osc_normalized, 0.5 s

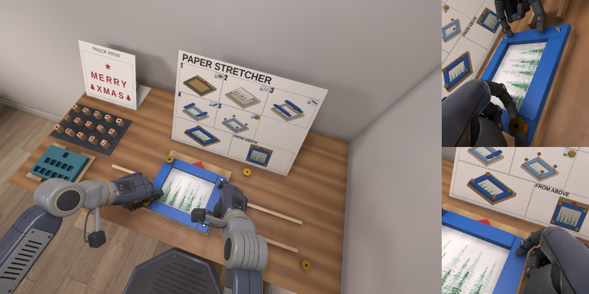R 408 -60 846, 1 43 -90, 100 -3 0, 46, tips 16 5 123, 15 89 124, 6 43 74, -10 40 66, -22 39 59. L 340 130 836, 1 1 -100, -74 67 0, 10, tips 22 -29 107, 22 -64 109, 7 -43 64, -9 -41 58, -21 -41 52. Base. Camera 261 -104 1470, 45 12 -88, 33 -94 4

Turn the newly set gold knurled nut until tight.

[0.000, 0.000, 0.000, 0.000, 0.000, 0.000, -0.03, 0.005, -0.007, 0.002, 0.000, 0.000, 0.000, 0.000, 0.000, 0.000, 0.000, 0.000, 0.000, 0.000, 0.000, 0.000, 0.003, 0.000, 0.000, -0.003, 0.008, 0.078, 0.65, 0.011, 0.148, 0.059, 0.009, -0.143, 0.067, 0.000, 0.002, 0.008, -0.001, 0.000, 0.006, 0.000, 0.000, 0.000, 0.000, 0.000, 0.000]
